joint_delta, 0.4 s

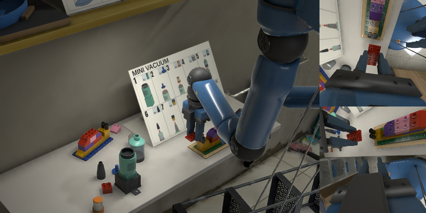R joints -37 -31 121 1 -52 49, 315 -33 97, 48 38 -79, -8 -88 -47, 28. L joints -31 6 99 0 -104 108, 414 17 103, 0 0 -100, -97 23 0, 31. Torso joints 717. Base. Camera -319 1255 1132, 49 -68 -54, -80 -60 3

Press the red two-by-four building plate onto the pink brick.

R488483499492539516500 L383577438502488626487 B500500500
